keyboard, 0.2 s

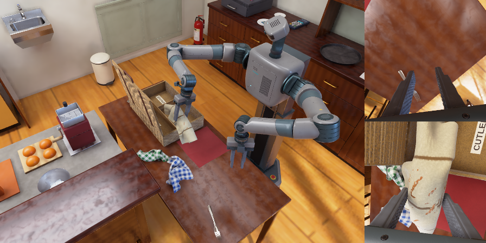R -25 1157 1169, -19 97 -12, 80 22 56, 68. L 269 1160 815, -2 98 -21, 100 0 -9, 41. Base. Camera 1403, -1 71 70, 100 1 0

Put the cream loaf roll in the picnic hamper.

R> x2 B 0 -10 0.0
